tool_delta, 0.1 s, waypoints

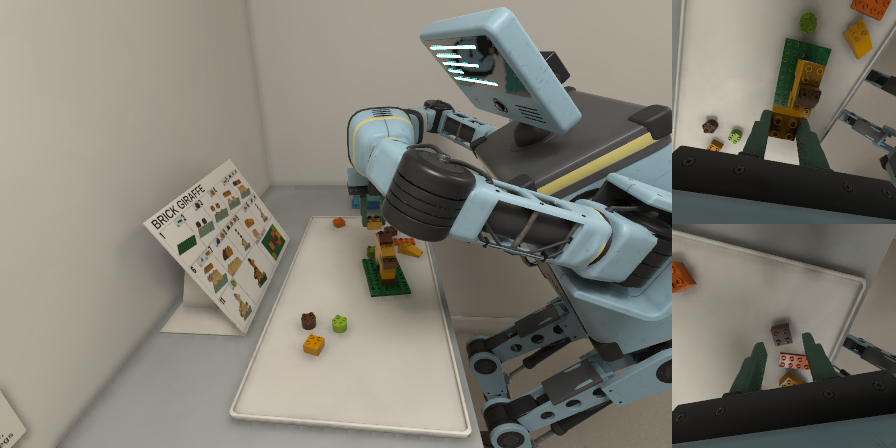R 149 434 1006, -1 100 0, 95 1 32, 44. L 70 353 736, 1 100 0, 100 -1 6, 30. Base. Camera 531, -2 44 90, 100 5 0

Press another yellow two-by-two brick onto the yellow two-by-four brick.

R504502501500501500500 L533514494501501504490 B500500500
